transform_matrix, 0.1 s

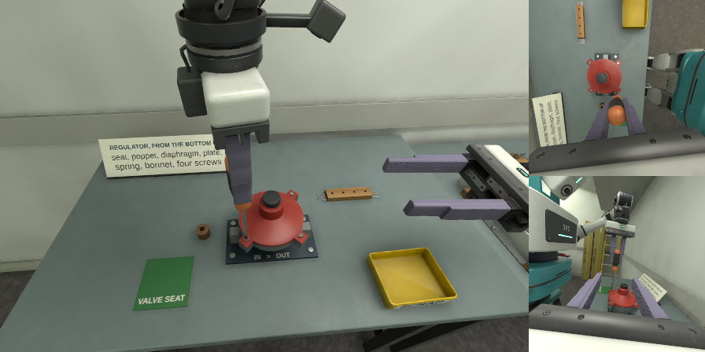R 375 -201 240, 0 100 0, 100 0 0, 71. L 368 34 247, 1 0 -100, -97 -24 -1, 29. Base. Head 0 46. Camera 150 0 489, 70 0 -72, 0 -100 0
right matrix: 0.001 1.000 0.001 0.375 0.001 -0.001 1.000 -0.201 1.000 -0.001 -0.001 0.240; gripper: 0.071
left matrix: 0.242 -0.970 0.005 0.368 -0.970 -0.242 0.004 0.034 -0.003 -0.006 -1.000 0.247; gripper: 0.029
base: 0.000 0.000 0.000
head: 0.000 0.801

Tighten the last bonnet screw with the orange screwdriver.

right matrix: 0.001 1.000 0.000 0.375 0.000 0.000 1.000 -0.201 1.000 -0.001 0.000 0.240
left matrix: -0.267 -0.964 0.007 0.369 -0.964 0.267 0.001 0.034 -0.003 -0.006 -1.000 0.244; gripper: 0.000
head: -0.003 0.800
